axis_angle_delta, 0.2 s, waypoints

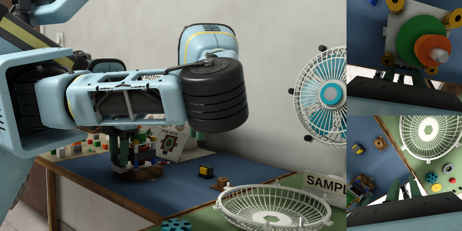R 398 -332 175, 0 0 -100, -34 -94 0, 25. L 364 -61 60, 1 0 -100, 0 -100 0, 37. Base. Camera -249 -971 371, 66 73 -17, 75 -67 1

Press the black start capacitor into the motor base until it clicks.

right position: 0.2 -0.1 -0.1; rotation: 0.22 -0.90 0.38 0.9
left position: 0.0 0.1 -0.7; rotation: -0.14 0.74 -0.66 0.3; gripper: 0.0
base: 0.0 0.0 0.0
